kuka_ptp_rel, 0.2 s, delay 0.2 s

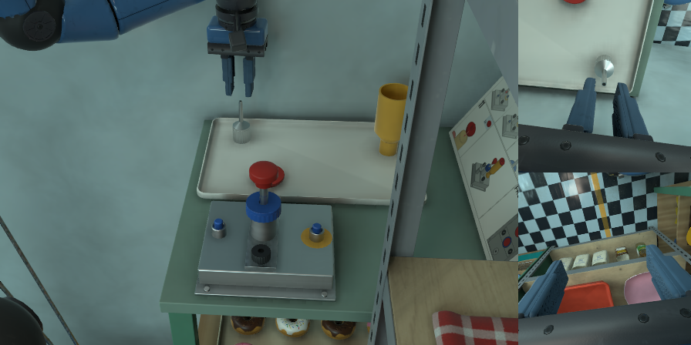R joints 20 -12 119 0 -107 -20, 341 -311 161, 0 0 -100, 0 100 0, 94. L joints 37 6 92 0 -98 50, 394 451 117, 0 0 -100, -100 6 0, 24. Torso joints 845. Base. Camera 518 -504 682, -7 78 -62, 100 9 -1

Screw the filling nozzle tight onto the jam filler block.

L: PTP_REL {A1 0.00, A2 0.05, A3 -2.00, A4 -0.01, A5 1.95, A6 0.00}
